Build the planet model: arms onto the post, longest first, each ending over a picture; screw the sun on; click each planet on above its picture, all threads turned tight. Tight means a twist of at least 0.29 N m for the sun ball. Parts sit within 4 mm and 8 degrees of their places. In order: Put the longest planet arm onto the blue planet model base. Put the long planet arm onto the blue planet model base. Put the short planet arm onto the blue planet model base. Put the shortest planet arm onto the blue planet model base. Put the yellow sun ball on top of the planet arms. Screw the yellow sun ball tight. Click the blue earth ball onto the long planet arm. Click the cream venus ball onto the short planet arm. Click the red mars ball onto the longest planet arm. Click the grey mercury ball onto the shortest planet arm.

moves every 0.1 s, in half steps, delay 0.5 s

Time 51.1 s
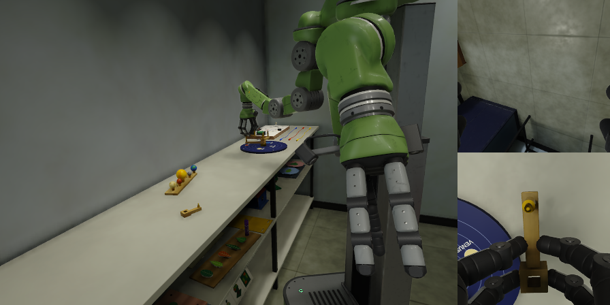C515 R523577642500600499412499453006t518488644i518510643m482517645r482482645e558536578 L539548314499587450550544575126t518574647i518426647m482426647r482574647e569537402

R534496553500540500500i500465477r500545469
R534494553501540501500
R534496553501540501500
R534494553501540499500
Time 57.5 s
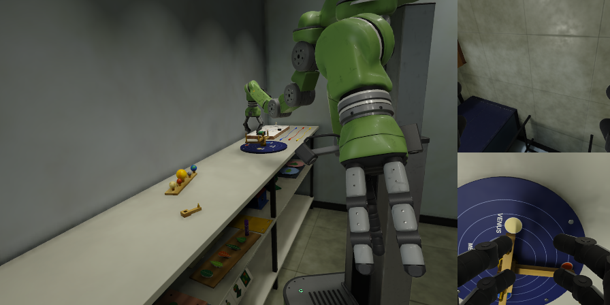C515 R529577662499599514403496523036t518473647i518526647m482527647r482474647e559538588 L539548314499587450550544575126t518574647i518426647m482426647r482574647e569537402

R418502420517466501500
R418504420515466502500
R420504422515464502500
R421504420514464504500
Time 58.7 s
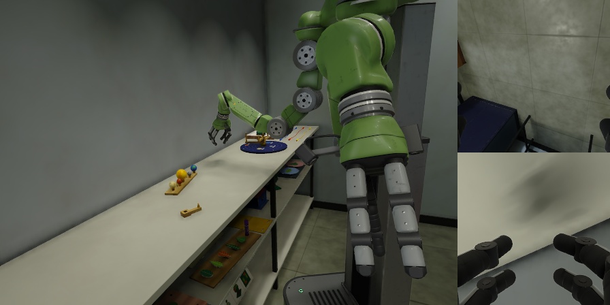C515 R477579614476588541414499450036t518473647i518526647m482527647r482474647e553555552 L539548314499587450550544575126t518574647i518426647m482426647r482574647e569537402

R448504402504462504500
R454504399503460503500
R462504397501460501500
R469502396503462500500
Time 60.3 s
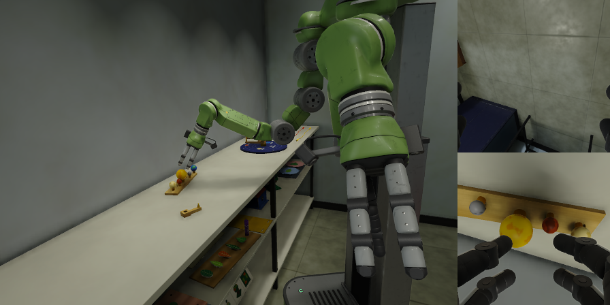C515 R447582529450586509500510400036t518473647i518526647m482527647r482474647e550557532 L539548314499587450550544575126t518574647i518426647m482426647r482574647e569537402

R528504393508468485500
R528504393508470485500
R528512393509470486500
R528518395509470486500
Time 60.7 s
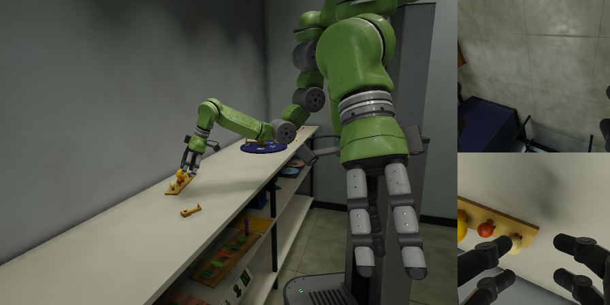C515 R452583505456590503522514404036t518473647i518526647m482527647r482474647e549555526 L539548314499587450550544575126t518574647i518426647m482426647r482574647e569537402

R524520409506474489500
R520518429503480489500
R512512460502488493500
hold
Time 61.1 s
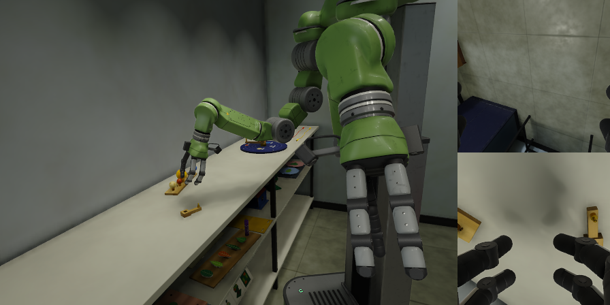C515 R458585480467594501547517413036t518473647i518526647m482527647r482474647e544550514 L539548314499587450550544575126t518574647i518426647m482426647r482574647e569537402

hold
hold
hold
hold
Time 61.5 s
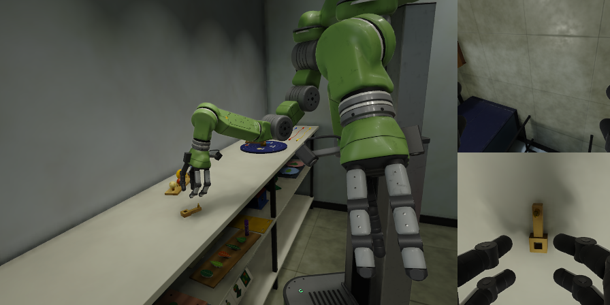C515 R462589464474597501560517422036t518473647i518526647m482527647r482474647e540547507 L539548313499587450550544575126t518574647i518426647m482426647r482574647e569537402

R501498504
hold
hold
hold
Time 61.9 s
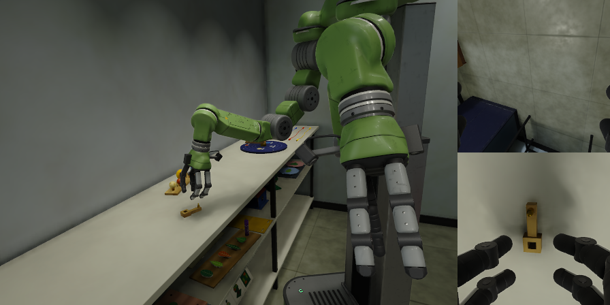C515 R462589464474597500561516422036t518473647i518526647m482527647r482474647e540547507 L539548314499587450550544575126t518574647i518426647m482426647r482574647e569537402

R491514502501500489500
R483532505500500476500
R477544504499502469500
R477546504499502469500
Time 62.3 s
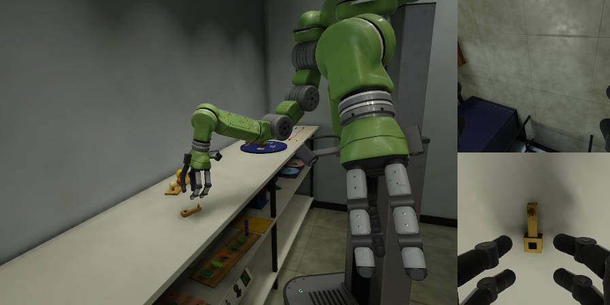C515 R462589465474597500560516422036t518473647i518526647m482527647r482474647e540547507 L539548313499587450550544575126t518574647i518426647m482426647r482574647e569537402

R486542505499502477500
R494538505498500486500
R503534503
R501526501
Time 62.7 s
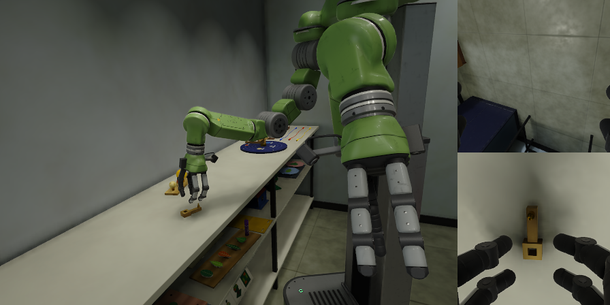C515 R459595465488599500562508422036t518473647i518526647m482527647r482474647e533542505 L539548314499587450550544575126t518574647i518426647m482426647r482574647e569537402

R503518503
R501506501
hold
Rr500499500
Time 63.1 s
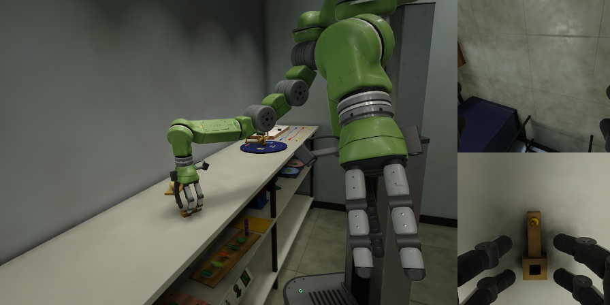C515 R457603465500600500562500422036t518473647i518526647m482527647r482474647e525537503 L539548313499587450550544575126t518574647i518426647m482426647r482574647e569537402

Rt500503500i500497500m500497500r500503500
R501500501500502500500t500509500i500491500m500491500r500509500
Rt500512500i500488500m500488500r500512500
Rt500509497i500487496m500487496r500514496
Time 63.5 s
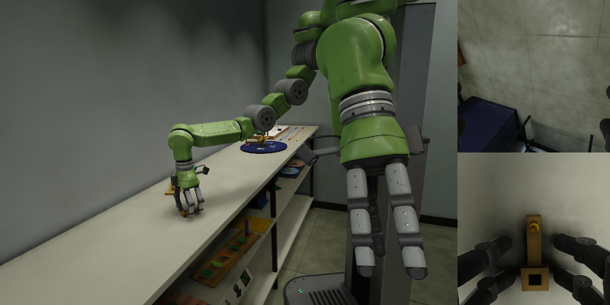C515 R457606465500600500562500422036t518473647i518526647m482527647r482474647e525536503 L539548314499587450550544575126t518574647i518426647m482426647r482574647e569537402

Rt500519491i500471486m500471486r500530486
Rt500526484i500462475m500458473r500543473
Rt500523487i500467479m500459475r500542474
Rt501524486i500466478m500458473r500544471
Rt501525486i500465477m500457472r500545470
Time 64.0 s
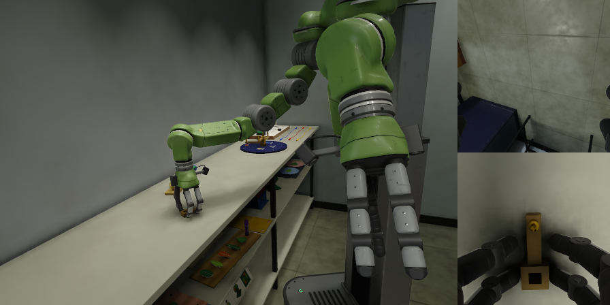C515 R457606465500600500561500421022t518481647i518519647m482520647r482480647e524536503 L539548314499587450550544575126t518574647i518426647m482426647r482574647e569537402

Ri500465476r500545469
hold
Rr500545470
R501496501
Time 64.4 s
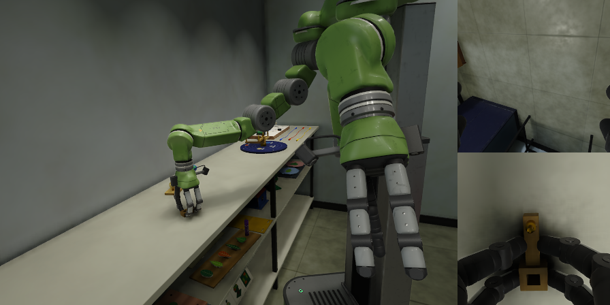C515 R457606465500600500561500421006t518488643i518510643m482517645r482482646e524536503 L539548313499587450550544575126t518574647i518426647m482426647r482574647e569537402

R501484501
R503468503
R504448510
R507432520500502500500
R512422540500506500500
R516422560501508499500
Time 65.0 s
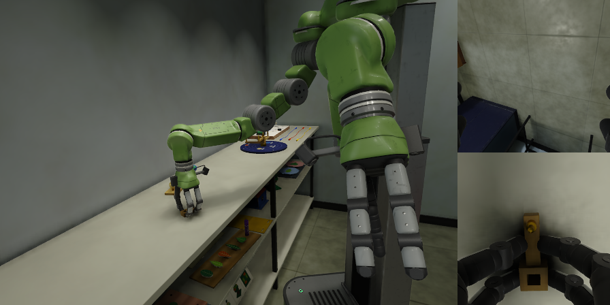C515 R457606465500600500561500421006t519488643i518511643m482517645r482482646e524536503 L539548313499587450550544575126t518574647i518426647m482426647r482574647e569537402

R521436581501512499500
R523450595501514499500t500524486i500465477
R526470605501514499500
R527482609501514499500
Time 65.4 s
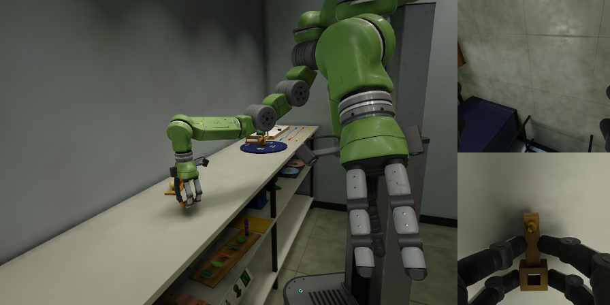C515 R458595467499600499561500420006t519488643i518511643m482517645r482482646e527537506 L539548313499587450550544575126t518574647i518426647m482426647r482574647e569537402

R529492614501516499500
R528492616500516497500
R528494616500516497500
R530496615501516499500
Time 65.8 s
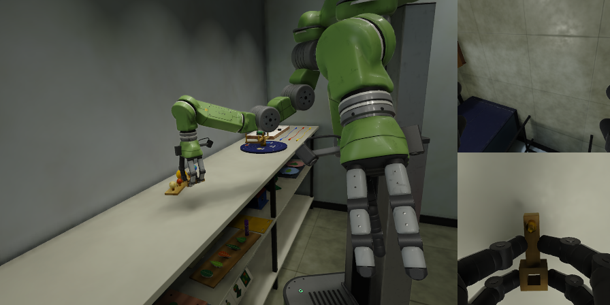C515 R462583484499600500554500416006t519488643i518511643m482517645r482482646e532540515 L539548314499587450550544575126t518574647i518426647m482426647r482574647e569537402

R530496615501516499500
R528494616501516499500
R528494616501516499500
R528496616501516499500
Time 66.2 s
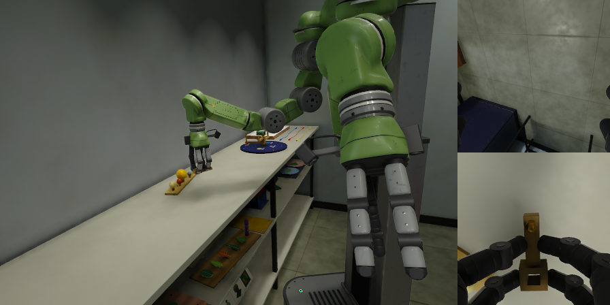C515 R467581506499600499544499410006t519488643i518511643m482517645r482482646e540542526 L539548314499587450550544575126t518574647i518426647m482426647r482574647e569537402

R529496614501516499500
R529494614501516499500
R530494612503516500500
R533496612503516500500
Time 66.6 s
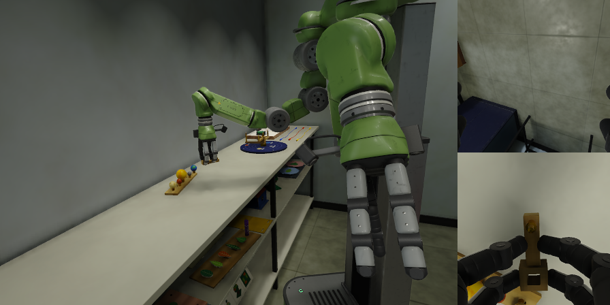C515 R473579529499600499534499406006t519488643i518510643m482517645r482482646e547543534 L539548314499587450550544575126t518574647i518426647m482426647r482574647e569537402

R534494611501516499500
R539494610501516499500
R545494608500516500500
R550496605500516500500
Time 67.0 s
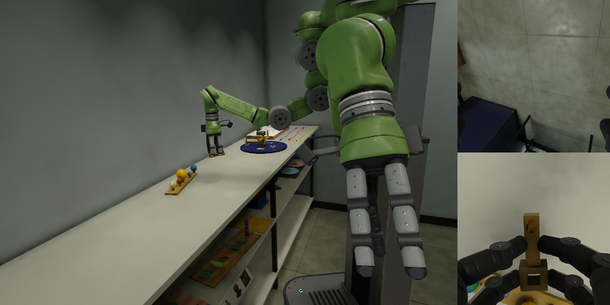C515 R479578552500600499523499403006t519488643i518510643m482517645r482482646e551542541 L539548314499587450550544575126t518574647i518426647m482426647r482574647e569537402

R555494601501516499500
R558492598503516500500
R561494599503516500500
R562494597501516499500
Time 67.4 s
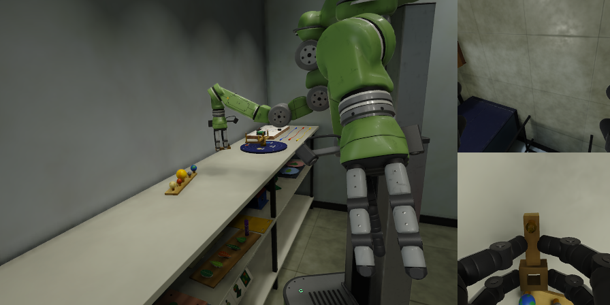C515 R486577575500600500512500401006t519488643i518510643m482517645r482482646e553541547 L539548314499587450550544575126t518574647i518426647m482426647r482574647e569537402

R562494597501516499500
R562494597501516499500
R562494597501516499500
R564494596500516500500
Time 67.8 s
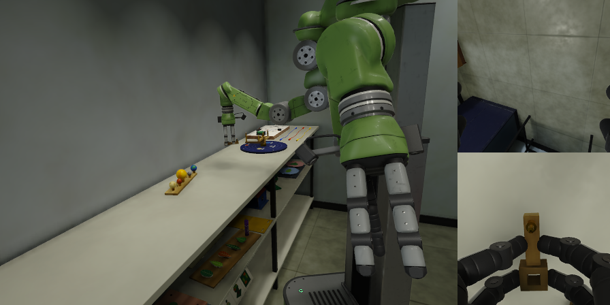C515 R496577593500600499502499400006t519488643i518510643m482517645r482482646e556540552 L539548314499587450550544575126t518574647i518426647m482426647r482574647e569537402

R564494596501516501500
R565494597503516500500
R562492597501516499500
R562492597501516499500
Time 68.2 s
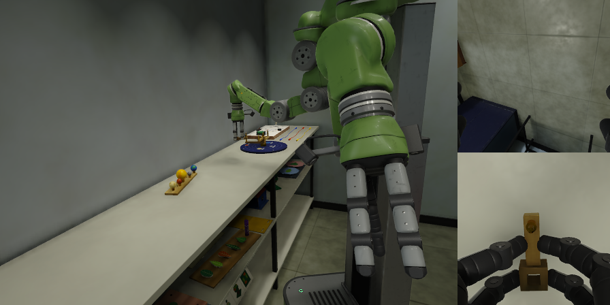C515 R510575616500600500489500401006t519488643i518510643m482517645r482482646e558537562 L539548314499587450550544575126t518574647i518426647m482426647r482574647e569537402

R564494596501516499500
R564494596503516500500t499523487i501466478m501457472r501545469
R562494594503514500500
R562496594503516500500
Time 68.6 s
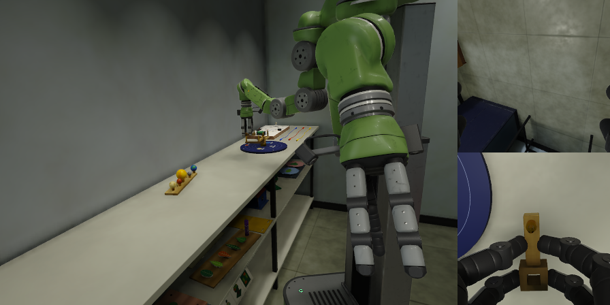C515 R522575633500600499479499402006t519488643i518510643m482517645r482482646e559536570 L539548314499587450550544575126t518574647i518426647m482426647r482574647e569537402

R561502593503516500500
R557508588503514500500
R547514574503512500500
R535516555503510500500
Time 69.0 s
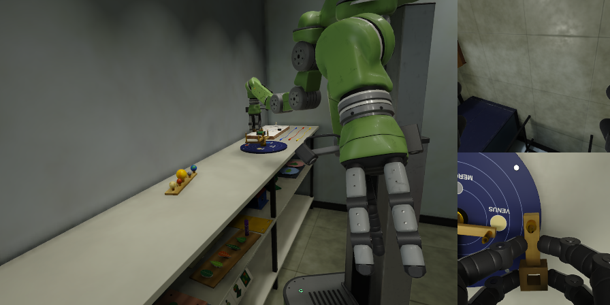C515 R534574653500600499468499405006t518488643i518510643m482517645r482482646e561531584 L539548314499587450550544575126t518574647i518426647m482426647r482574647e569537402

R521510530
hold
Re499476499
Re499476499
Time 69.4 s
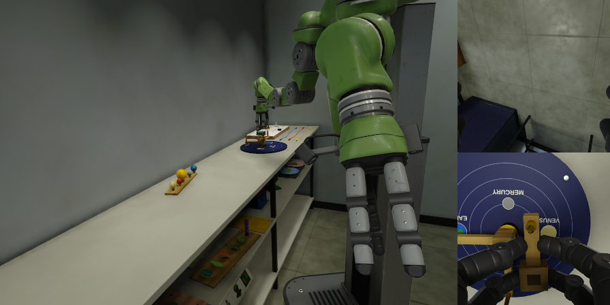C515 R547574672500600499458499409006t518488643i518510643m482518645r482482646e565525599 L539548314499587450550544575126t518574647i518426647m482426647r482574647e569537402

Re500478500
hold
hold
R499514499500502500500
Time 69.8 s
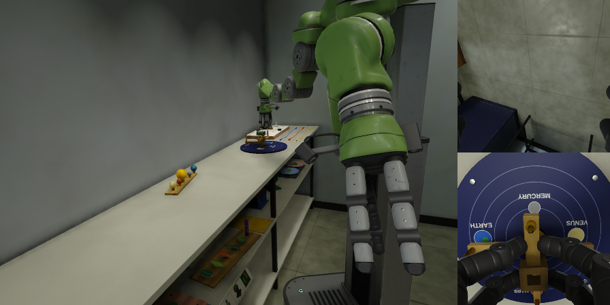C515 R552577679500600500454500411006t518488643i518510643m482518645r482482646e567521604 L539548314499587450550544575126t518574647i518426647m482426647r482574647e569537402

R495528497
R495532497499502501500
R499528499
R501526499
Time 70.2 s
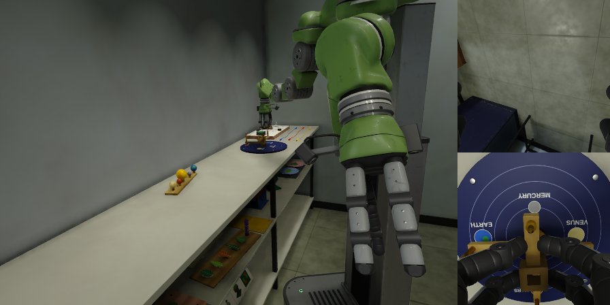C515 R552577679500600500454500411006t518488643i518510643m482518645r482482646e567521604 L539548314499587450550544575126t518574647i518426647m482426647r482574647e569537402

R501526499
R501524499
R501518499
R503510497
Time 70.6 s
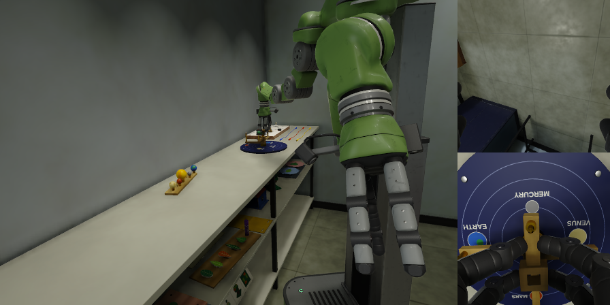C515 R551583679500600499453499412006t518488643i518510643m482518645r482482646e566522604 L539548314499587450550544575126t518574647i518426647m482426647r482574647e569537402

hold
hold
R501500499t501518491i500473485m500465481r500537479
R501498499t500506497i500490496m500487495r500514495
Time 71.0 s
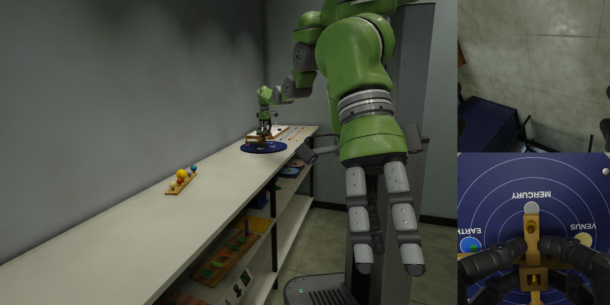C515 R551587679500600499453499412006t518488643i518510643m482518645r482482646e566524604 L539548314499587450550544575126t518574647i518426647m482426647r482574647e569537402

Rt500499500i500500501m500500501r500500501
R501498499i500501500m500501500r500499500
Rt500499500i500501500m500501500r500499500
Rt500498499i500502499m500501499r500499499e500484497
Rt500494501i500508500m500505500r500495500
Rt500490502i500513501m500507500r500493500
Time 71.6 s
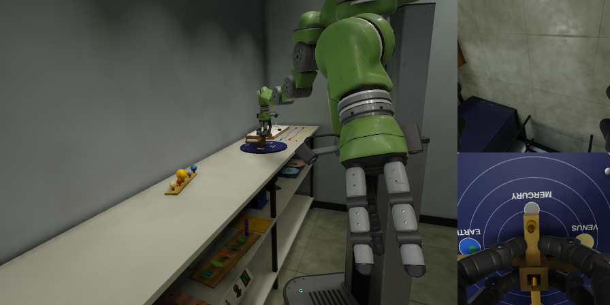C515 R551588679500600500453500412009t518487644i518511644m482519646r482481646e566524604 L539548314499587450550544575126t518574647i518426647m482426647r482574647e569537402

Ri500511502r500494500
Rt501494502i500507502m500503501r500497500
hold
R503496497
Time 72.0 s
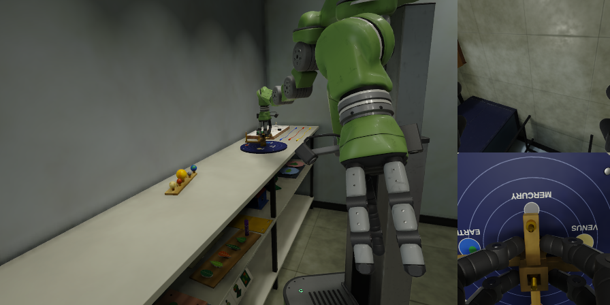C515 R551588679500600499453499412013t518485644i518514644m482521646r482479646e566524604 L539548314499587450550544575126t518574647i518426647m482426647r482574647e569537402

Rt500499500
Ri500501500
hold
hold
R500484497t500494500i500506500m500506499r500495500e500492497 Le500502500
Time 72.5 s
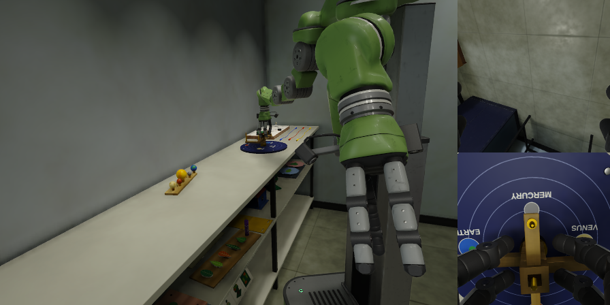C515 R551588679500600500453499412035t518475646i518525646m482527647r482473646e566523604 L539548314499587450550544575126t518574647i518426647m482426647r482574647e569537402

R498470494503502500500t500491500i500508500m500508499r500492500
R487456485506504500500m500507500
R473454473510506499500t500496500
R449458457516510500500i500502500
R430470442521514503500m500501500
R418484431525518504500
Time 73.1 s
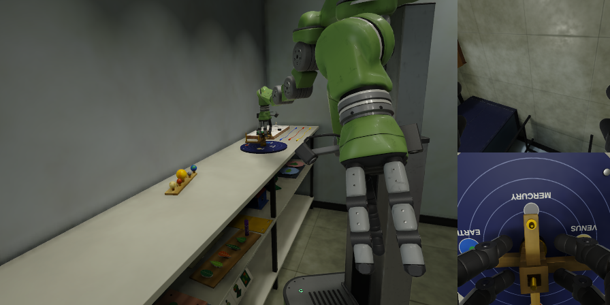C515 R551586679500600500453500412042t518471646i518529646m482529646r482471646e566523603 L539548314499587450550544575126t518574647i518426647m482426647r482574647e569537402

R414494427527518506500
R411502427525518510500
R411502427525518513500
R412504428523518517500
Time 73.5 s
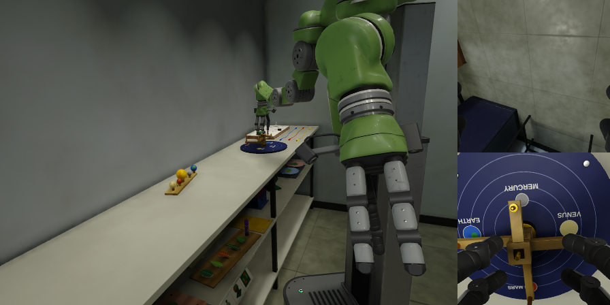C515 R545578675500600507449506414053t518465646i518534646m482534647r482466646e564527596 L539548314499587450550544575126t518574647i518426647m482426647r482574647e569537402

R412504428520516520500
R412506428517516522500
R411504429514514522500
R412504431511514525500
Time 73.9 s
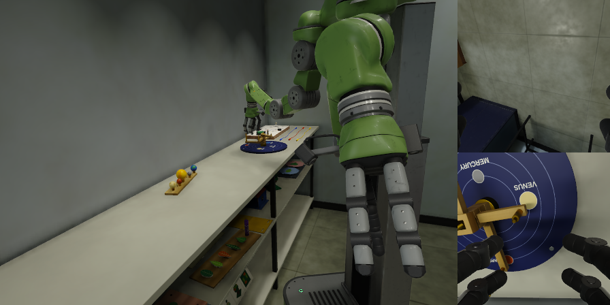C515 R527576661498597526439519423053t518465646i518534646m482535647r482466646e560540579 L539548314499587450550544575126t518574647i518426647m482426647r482574647e569537402

R415504431508514527500
R414504430504512529500
R414504430501512528500
R417504427497512527500
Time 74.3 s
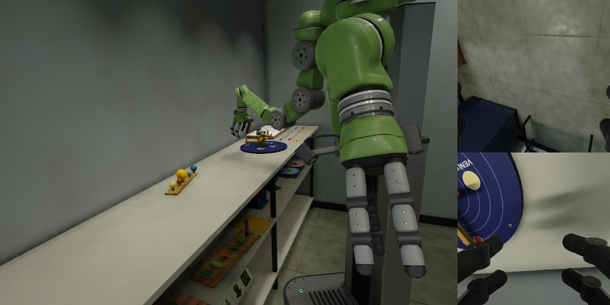C515 R506577645489590542426521436053t518465646i518534646m482535647r482466646e557550562 L539548314499587450550544575126t518574647i518426647m482426647r482574647e569537402

R421502423494512527500
R427502418489510526500
R434504414486510523500
R440502409483510520500
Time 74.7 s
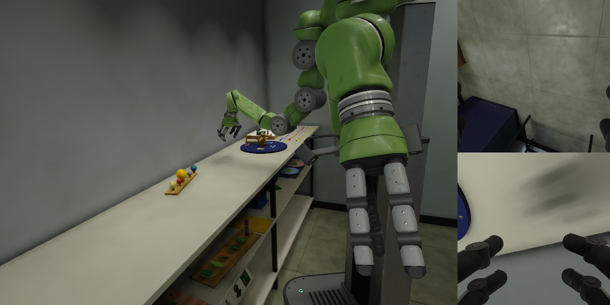C515 R489578632479585548418512444053t518465646i518534646m482535647r482466646e557553555 L539548314499587450550544575126t518574647i518426647m482426647r482574647e569537402

R446502403481512517500
R456500400478512514500
R462500397475510511500
R467502393475510508500
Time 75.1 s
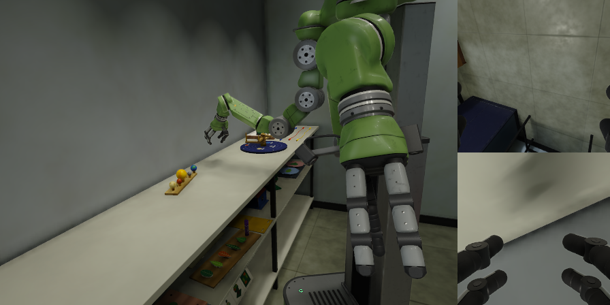C515 R470579614467582547413492452053t518465646i518534646m482535647r482466646e553555549 L539548314499587450550544575126t518574647i518426647m482426647r482574647e569537402

R470502393476512506500
R471502395476514500500
R470500393476514497500
R470500393476514494500
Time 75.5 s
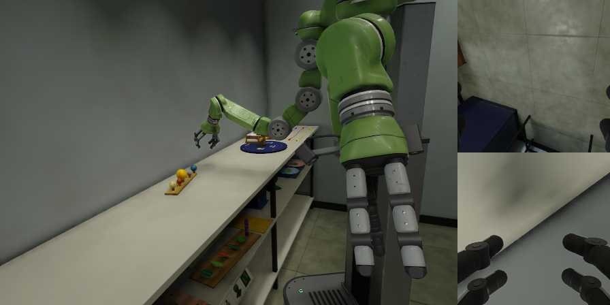C515 R460579597462583540411478461053t518465646i518534646m482535647r482466646e551555546 L539548314499587450550544575126t518574647i518426647m482426647r482574647e569537402

R470502393476514492500
R471502395479516489500
R472500396481516488500
R474500408484514488500
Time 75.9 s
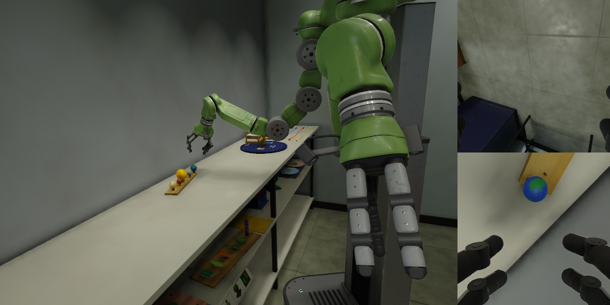C515 R452580571462588528408469475053t518465646i518534646m482535647r482466646e545553540 L539548314499587450550544575126t518574647i518426647m482426647r482574647e569537402

R479500425488510489500
R490500458492506494500
R498498486
hold
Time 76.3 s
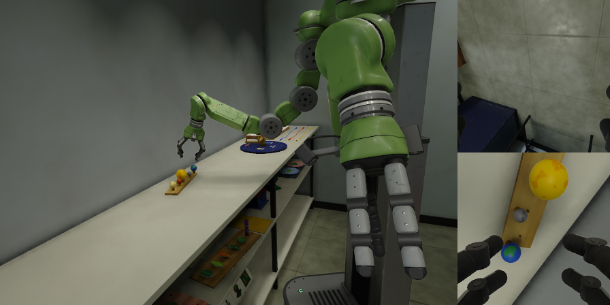C515 R446581549471594519404472490053t518465646i518534646m482535647r482466646e535548535 L539548314499587450550544575126t518574647i518426647m482426647r482574647e569537402

hold
R501498504500500500500
hold
R498506504498500494500
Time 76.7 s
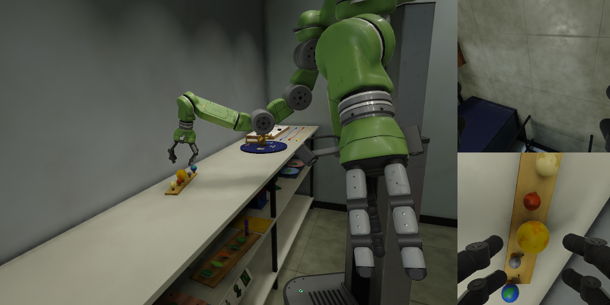C515 R442581535478597514402478499053t518465646i518534646m482535647r482466646e529544531 L539548313499587450550544575126t518574647i518426647m482426647r482574647e569537402

R494518511492502488500
R488526516486504481500
R483532520483504475500
R485534519484504476500
